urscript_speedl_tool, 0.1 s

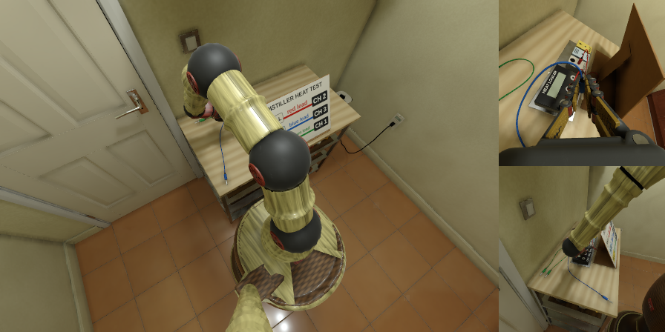R -19 791 683, 71 57 41, 69 -43 -59, 12. Base. Camera 957, 0 90 44, 100 0 0

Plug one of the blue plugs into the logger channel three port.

speedl(in_tool([0.096, 0.015, 0.097, -0.16, 0.31, 0.65]), a=5)
rq_move(254)
set_base([0.000, 0.000, 0.00])
